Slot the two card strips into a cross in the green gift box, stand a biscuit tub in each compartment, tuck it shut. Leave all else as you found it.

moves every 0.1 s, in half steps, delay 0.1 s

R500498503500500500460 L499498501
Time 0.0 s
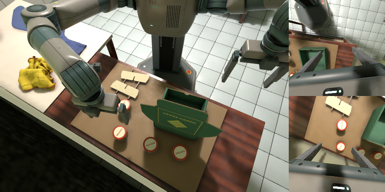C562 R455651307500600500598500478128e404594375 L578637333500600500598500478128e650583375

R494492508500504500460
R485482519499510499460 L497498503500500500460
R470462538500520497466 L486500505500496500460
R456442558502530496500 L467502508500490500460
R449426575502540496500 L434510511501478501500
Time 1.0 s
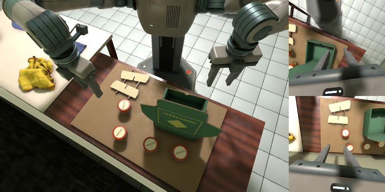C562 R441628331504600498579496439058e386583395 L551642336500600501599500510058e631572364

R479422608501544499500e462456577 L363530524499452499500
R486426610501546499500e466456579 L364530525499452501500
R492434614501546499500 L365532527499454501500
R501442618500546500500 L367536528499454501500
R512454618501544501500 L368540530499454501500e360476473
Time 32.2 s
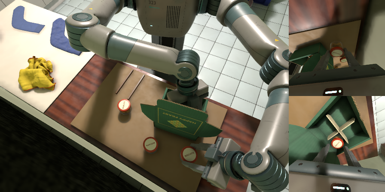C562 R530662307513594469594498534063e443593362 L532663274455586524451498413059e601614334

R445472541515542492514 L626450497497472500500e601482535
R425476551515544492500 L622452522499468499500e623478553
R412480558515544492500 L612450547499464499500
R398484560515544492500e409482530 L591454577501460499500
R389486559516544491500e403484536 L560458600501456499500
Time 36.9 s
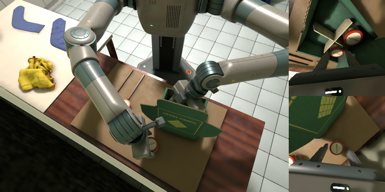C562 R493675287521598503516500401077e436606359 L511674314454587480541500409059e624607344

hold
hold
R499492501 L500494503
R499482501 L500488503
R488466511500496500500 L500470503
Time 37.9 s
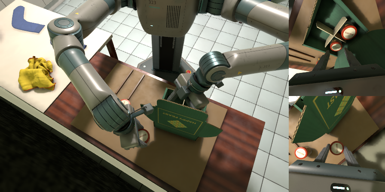C562 R481662296521598503521498402058e420597366 L513660315457588481535497406063e625599346

R439448611500492500500e393458564 L579412513499534474500
R460450620500492500500e407458564 L589408506500536473500
R490454624501492499500e432458556 L589404498500536473460
R524458623501490499500 L588404488502536472460
R559466608503490500500 L585404475502536472468
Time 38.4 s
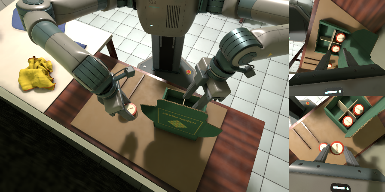C562 R475652321521598503527497404058e401588380 L531641315471595490509492401024e629590352

R590474588503490500500 L580408463503536473500
R614484564503490500500 L572414449501536475500
R629490542503492500500e584478462 L560424435503536473500e443462484
R633498523501492501500e602484455 L544442423503536473500e422464473
R633502507501492501500e613492452 L522466413503536473500e403474464
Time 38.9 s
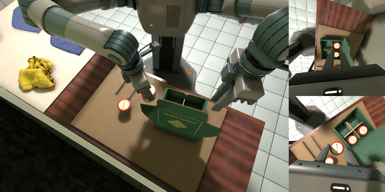C562 R498649334520598505533498406058e413582376 L546623303487599498480495402022e621582351

R633508496501492499500e619504450 L504492418503530476500e400488461
R634512485501492499500 L491510433501522480500
R632514476501494499500 L488516457501514486500
R628516472500494500500 L491510478
R612514472500494500500
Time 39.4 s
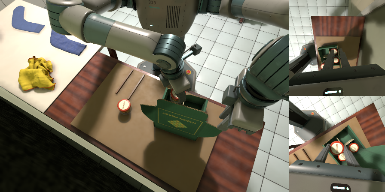C562 R527652330519598508538500408058e440584366 L546624290500600501464501407022e606581345

R586512476
R555508483
hold
hold
hold
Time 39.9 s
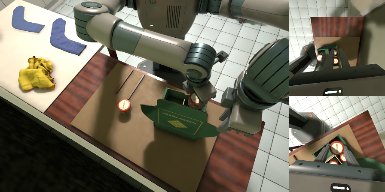C562 R539654326519598509540501408058e453587363 L546624290500600501464501407022e605581345

hold
hold
R499504501
R497512503
R497530505
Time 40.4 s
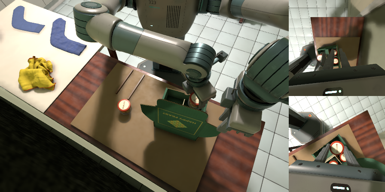C562 R539655326519598508540500408058e452587363 L546624290500600501464500407022e605581345

R497544505500498500500e499520493
R498558504
R499564501
R499562501
R497556503
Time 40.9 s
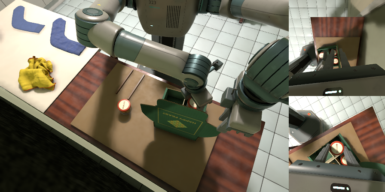C562 R539666326519598509541500409058e452591362 L546624290500600501464500407022e605581345

R497540503
R497528503
R498516504
R500510503
hold
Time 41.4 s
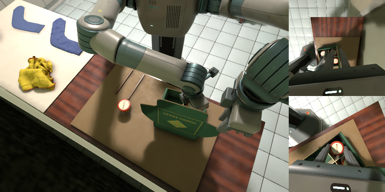C562 R539674326519598509541500409058e451596360 L546624290500600501464500407022e605581345

R499500501500500500504
hold
hold
hold
R500496503
R500490503
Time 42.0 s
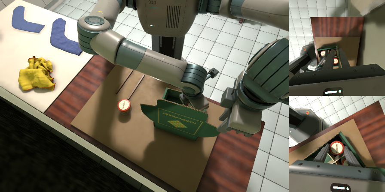C562 R539674326519598509541500409062e451597360 L546624290500600501464501407022e605581345

R500478503
R497452503
R491430505499502501500
R460428515497512505500
R423444528497522511500e445438528
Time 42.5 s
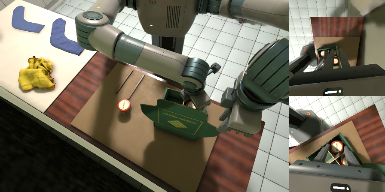C562 R537664327518598508539500408062e450591362 L546624290500600501464501407022e605581345

R386464538498528515500e417440534
R368478538499528514514e404448537
R361488533499528514500
R358494528498526513500
R354500520498526513500
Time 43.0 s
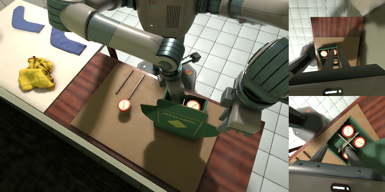C562 R511660334509600503519501402076e430579371 L546624290500600501464501407022e605581345

R355502512498524513500
R354508502498526513500e410492543
R356510495499524511500e417496542
R359514487500526508500
R365516481500524506500
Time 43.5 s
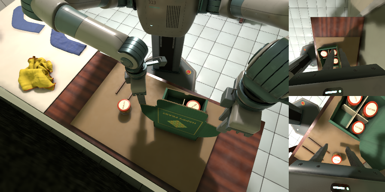C562 R480661334502600500501500400076e409577381 L546624290500600501464500407022e606581345

R389516478498520504500
R419514481500516503500
R457508491
hold
R496498501
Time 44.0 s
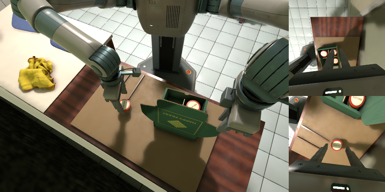C562 R463664331500600500490500401076e400580385 L546624290500600501464501407022e606581345

L500498503
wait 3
R501500501
hold
hold
R501498501
hold
hold
R500504503
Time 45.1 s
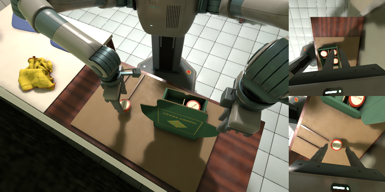C562 R463664330500600500490500401076e400580385 L546624290500600501464501407022e605581345

R500514503
R500528503
R500538503e502516490
R500540503
R500536503
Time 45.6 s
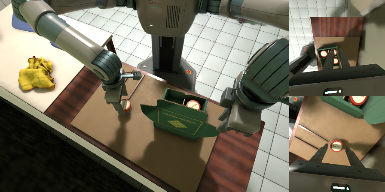C562 R463670331500600500490500401076e400582384 L546624290500600501464501407022e605581345

R500528503
R500518503
R500510503
hold
hold
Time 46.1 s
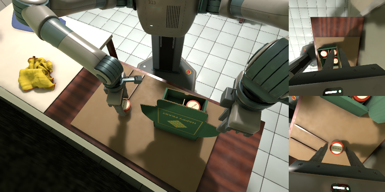C562 R463675331500600500490500401076e400585383 L546624290500600501464500407022e605581345

R500498503500500500480
hold
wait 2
R501496501
R501486501
R503474503500498500500
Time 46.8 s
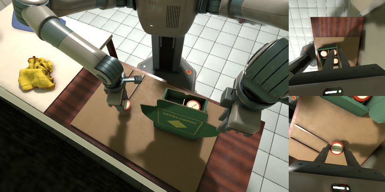C562 R464675331500600500490500401059e400584383 L546624290500600501464501407022e605581345

R515448508500490500500
R535426512503480500500
R569416516503470500500
R597420521503466500500e571460477
R617434519501464501500e588464469
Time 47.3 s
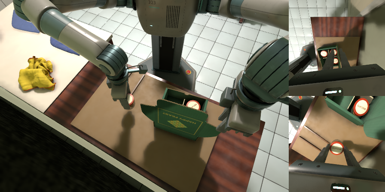C562 R473661333500600502505502400059e406578382 L546624290500600500464501407022e605581345

R628444514501466501500e600470464
R633458507500468500500e608484459
R636470502500468500500e611494459
R636484496497468500500e613506458
R632498494496470498500e610512461
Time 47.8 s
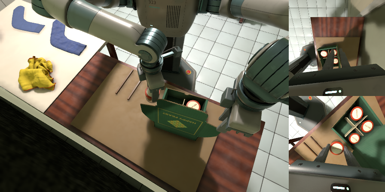C562 R502652334498600502529502404059e429573374 L546624290500600501464501407022e605581345

R608506495496476496500e588516469
R580510496496484496500
R541506498
R517502501499496499500
hold
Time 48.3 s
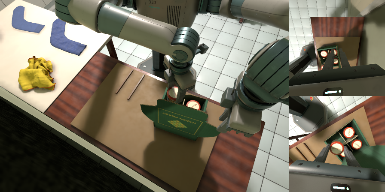C562 R518654332500600500540500409059e442575370 L546624290500600501464501407022e605581345

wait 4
R497498503
hold
R497498503
hold
R497496503
hold
hold
R501498510
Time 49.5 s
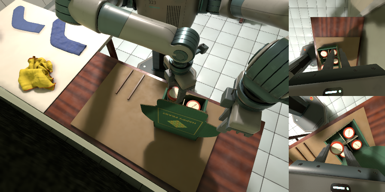C562 R518654332500600500541500409059e442575370 L546624290500600501464500407022e605581345

R504502513
R504520513
R502540509
R500560506
R498568504
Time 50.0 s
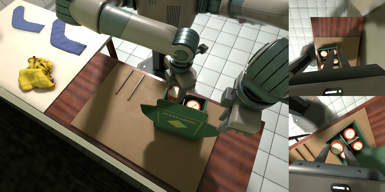C562 R519658334500600500541500409059e442578368 L546624290500600500464500407022e605581345

R497568503
R498562504
R500546503
R500532503e503516492
R499518501
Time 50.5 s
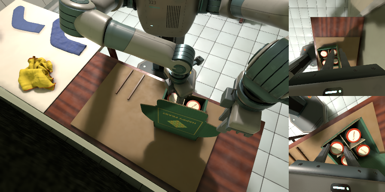C562 R519672334500600500541500409059e442584365 L546624290500600501464501407022e605581345

R499510501
hold
R498500504500500500504
hold
hold
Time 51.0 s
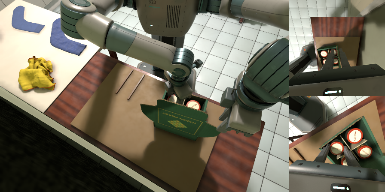C562 R519674334500600500541500409061e443585365 L546624290500600501464500407022e606581345

R499492501 L497498503
R499482501
R499460501
R499438501499502499500 L497496503
R496412501497512500500
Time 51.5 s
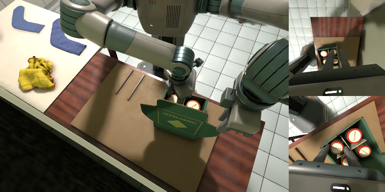C562 R519672334500600500541500409063e442583365 L546624290500600501464501407022e605581345

R490394501497522500500
R476384500496532501500e489434539
R463382498494538500500e481432544 L498498504
R448384493496542498500e471438545
R438388488499544499460e465448542
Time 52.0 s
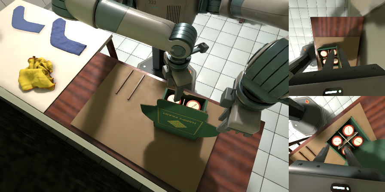C562 R516650334500600497525498403063e440571373 L546624290500600501464501407022e605581345

R430394479500544497460
R425402473501542499474
R421414460501542499500
R419426449503542500500
R426452429503544500500
